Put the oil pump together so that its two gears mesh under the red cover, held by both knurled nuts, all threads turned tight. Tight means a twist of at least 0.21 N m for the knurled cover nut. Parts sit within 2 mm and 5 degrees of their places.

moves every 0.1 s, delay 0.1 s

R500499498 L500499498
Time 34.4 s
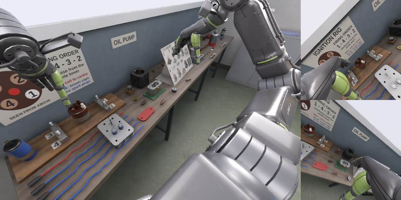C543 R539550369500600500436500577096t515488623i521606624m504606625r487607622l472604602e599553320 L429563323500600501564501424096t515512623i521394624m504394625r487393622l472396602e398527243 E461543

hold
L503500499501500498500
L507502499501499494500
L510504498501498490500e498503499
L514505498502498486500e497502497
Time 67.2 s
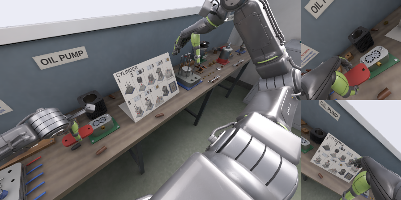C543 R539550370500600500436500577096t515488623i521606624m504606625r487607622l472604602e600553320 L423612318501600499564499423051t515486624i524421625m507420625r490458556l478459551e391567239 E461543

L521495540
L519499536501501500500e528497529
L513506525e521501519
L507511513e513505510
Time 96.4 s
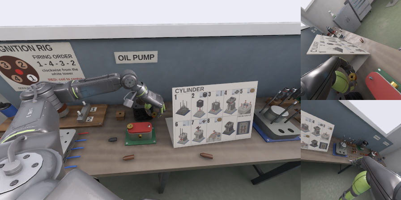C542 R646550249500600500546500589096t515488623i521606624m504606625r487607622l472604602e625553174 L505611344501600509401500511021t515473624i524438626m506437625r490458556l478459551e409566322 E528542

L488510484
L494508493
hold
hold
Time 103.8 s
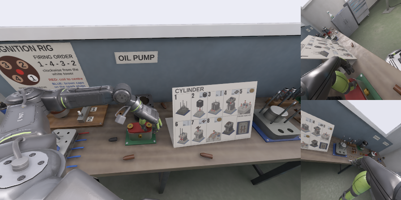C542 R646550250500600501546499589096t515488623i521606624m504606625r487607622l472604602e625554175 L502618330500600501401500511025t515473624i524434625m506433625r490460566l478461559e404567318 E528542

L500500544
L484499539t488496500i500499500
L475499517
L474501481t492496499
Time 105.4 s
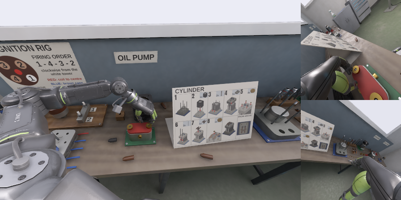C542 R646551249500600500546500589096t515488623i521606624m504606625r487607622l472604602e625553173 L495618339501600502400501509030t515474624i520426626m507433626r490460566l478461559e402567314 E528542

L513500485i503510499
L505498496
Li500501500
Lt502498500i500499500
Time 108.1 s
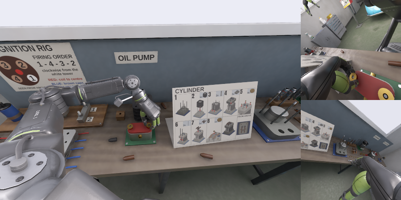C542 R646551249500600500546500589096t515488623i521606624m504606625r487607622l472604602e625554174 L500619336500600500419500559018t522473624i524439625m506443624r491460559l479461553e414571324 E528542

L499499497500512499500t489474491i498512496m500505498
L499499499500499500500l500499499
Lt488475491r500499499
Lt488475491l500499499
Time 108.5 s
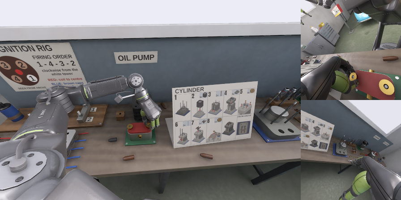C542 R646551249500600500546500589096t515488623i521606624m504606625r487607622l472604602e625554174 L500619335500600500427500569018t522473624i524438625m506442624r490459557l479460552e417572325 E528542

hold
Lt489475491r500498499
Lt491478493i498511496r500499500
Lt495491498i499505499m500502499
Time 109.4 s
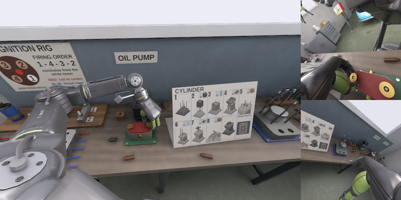C542 R646551249500600500546500589096t515488623i521606624m504606625r487607622l472604602e625554174 L500618335500600500426500568027t521477624i523433625m505438624r490458556l478459551e417572325 E528542

L492480499500492500500t495501500i500497500m501493501l501502506
L485483499500486500500t497498500r500501506
L479489498500483500500l500500503
L476494498500483500500r500500504l500500502
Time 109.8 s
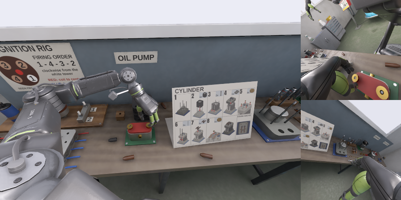C542 R646551249500600500546500589096t515488623i521606624m504606625r487607622l472604602e625554174 L496610335500600500417500555035t516479624i523429625m506429625r490460562l479461557e411569323 E528542

L475497498500482500500r500500502l500500502
L475499498500482500500r500500502
L475501498500482500500
L476503498500482500500
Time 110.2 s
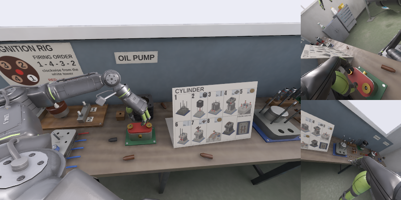C542 R646551249500600500546500589096t515488623i521606624m504606625r487607622l472604602e625554174 L485609334500600500405500531034t516478624i523429625m506429625r490460566l478461559e399563313 E528542

L479508498499483500500
L484513498499485500500
L491517499500490500500
L496519500
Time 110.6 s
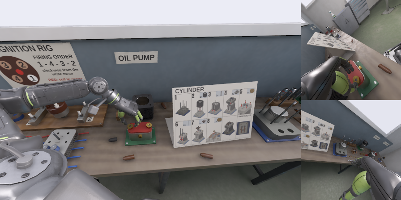C542 R647551249500600500546500589096t515488623i521606624m504606625r487607622l472604602e625554174 L477614334500600500400500507034t516478624i523429625m506429625r490460566l478461559e390558303 E528542

L499514500500499500500
hold
hold
hold
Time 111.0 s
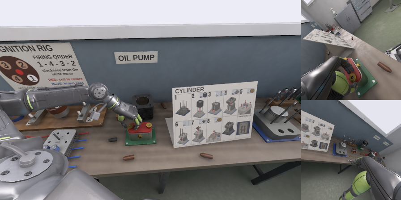C542 R646551249500600500546500589096t515488623i521606624m504606625r487607622l472604602e625554174 L477619334500600500400500505034t516478624i523429625m506429625r490460566l478461559e389558301 E528542

L500500500t499491500i500509500m500510500
L501500501500501501500t499489500i500511500m500511500
Lt499492501i500505500m500506500
L501500500500502500500t500499500i500503500m500502500
L501500500501504500500t501484495i499507498m500507497r500500498l501500499
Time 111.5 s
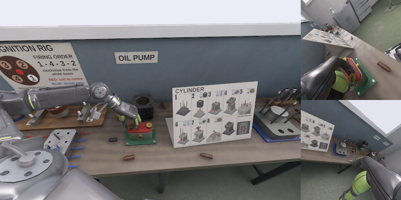C542 R647551249500600500546500589096t515488623i521606624m504606625r487607622l472604602e625554174 L477619334499600500400499506023t515475626i524437626m506437626r490460566l478461559e390558302 E528542

L501500500500507500500t503469488i498514495m499514493r500500497l501500497
L501499500500512499500t504462484i497516493m499516492
L501499500500517499500t504464485r500500497
L501499500500519500500t503463484i498517493m499516492r500500497l500500498
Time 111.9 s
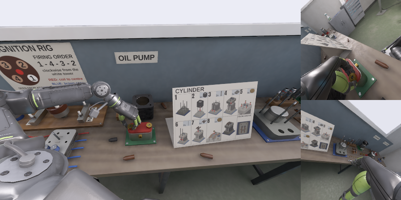C542 R647550249500600500546500589096t515488623i521606624m504606625r487607622l472604602e625554174 L477619334500600500402500520019t517473624i523438625m506439625r490460563l479461557e391560304 E528542

L501498499500519500500t501464485m499516493l500500498
L501498498500520499500t499465485m500515493r500500497l501499498
L501498498500520499500t497467486i497517494m500513494r500500497l501499498
L501498498500520500500t495468488i496515495m500511495l500499498e512505513
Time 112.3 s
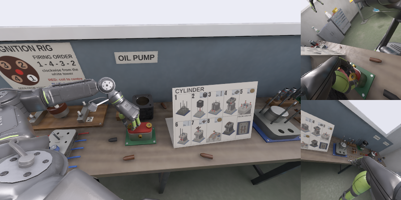C542 R647551249500600500546500589096t515488623i521606624m504606625r487607622l472604602e625554174 L477619334500600500412500547018t521472624i525438625m506441624r490460560l479460554e394563308 E528542

L500498498500520500500t493470488m500510495r500499497l500500498
L500499498500520500500t492472489i497514495m501509496l500499498
L500499498500519500500t490474490m501508496
L500498498500515500500t489475491i499514495m500508497r499499499l500499499
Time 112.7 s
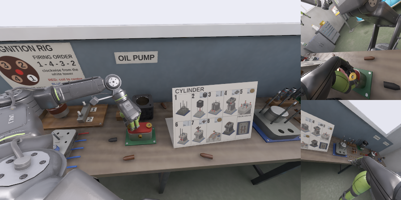C542 R646551249500600500546500589096t515488623i521606624m504606625r487607622l472604602e625554174 L477619334500600500428499570018t523472624i523437626m506441624r491459557l479459552e399565313 E528542

L499499499500499500500t488476491m500507497
Lt487475491r499498499
L499499499
Lt487476491
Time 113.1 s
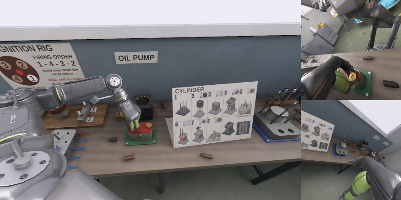C542 R646551249500600500546500589096t515488623i521606624m504606625r487607622l472604602e625554174 L477619334500600501429499570018t521472624i524437625m505441625r490458556l478458551e400566314 E528542

hold
Lt493478493i498512496
Lt494490498i499505499m500503499
L500498499t500501500i500499500m500499500
Lt500502500i500497500m500497500
L499497499t500504500i500496500m500495500
L499489499t497508500i500491500m500488500r500501502l500501502
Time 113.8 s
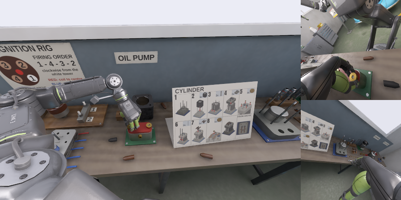C542 R646551249500600500546500589096t515488623i521606624m504606625r487607622l472604602e625554174 L477619334499600500429499571022t522475625i524436626m505439625r490457556l478458551e400566314 E528542

L500478498t495502499i500498500m501493500r501503503l501503503
L500468490t495510499i500489499m501486500r500502506l500502505
L500462479t496506499r500501504l500501503
L500461472t498506500i500491500r500500503l500500502
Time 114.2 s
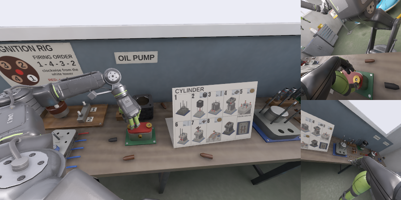C542 R646551249500600500546500589096t515488623i521606624m504606625r487607622l472604602e625554174 L477610332500600501430499571036t517480624i524429626m506429625r490460559l479461554e400564314 E528542

L500463469r500500502l501500502
L500470472r500500502
L500478479r500500502
L500488488r500500502l500500502
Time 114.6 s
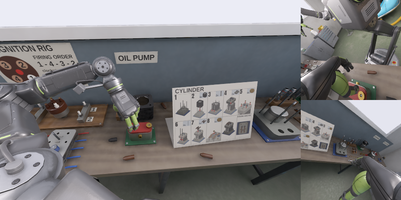C542 R646551249500600500546500589096t515488623i521606624m504606625r487607622l472604602e625554175 L478595319500600501430499571051t515486624i524420626m506421625r490460563l479461557e396560311 E528542

L500495496r500500502
Lr500500502l500500502
hold
hold
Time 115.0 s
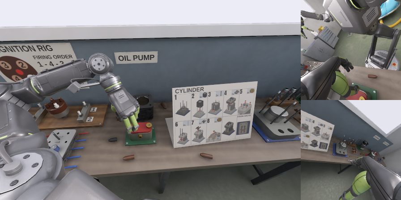C542 R646551249500600500546500589096t515488623i521606624m504606625r487607622l472604602e625554174 L478591316500600501430499571051t515486624i524420626m506421625r490460565l478461559e396559311 E528542

hold
hold
hold
hold
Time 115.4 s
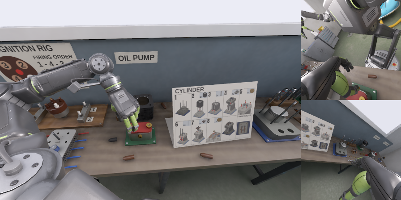C542 R646551249500600500546500589096t515488623i521606624m504606625r487607622l472604602e625554174 L478592316500600500430499571051t515486624i524420626m506421625r490460566l479461560e396559311 E528542

hold
hold
hold
hold
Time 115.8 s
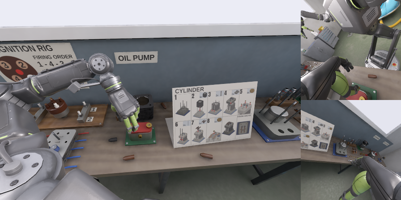C542 R646551249500600500546500589096t515488623i521606624m504606625r487607622l472604602e625554174 L478592316500600500430499571051t515486624i524420626m506421625r490460566l479461560e396559311 E528542

done
